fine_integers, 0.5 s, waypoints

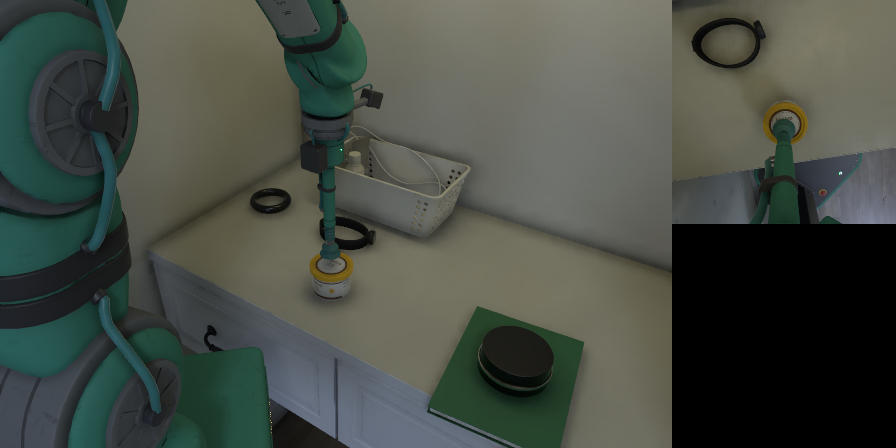R 301 385 72, 0 0 -100, 71 -71 0, 40. Camera 199 -274 565, 14 82 -55, 99 -17 -1
30091,38542,7208,28995,11988,33,4000

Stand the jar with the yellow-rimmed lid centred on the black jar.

30154,38255,4857,29008,11989,49,4000
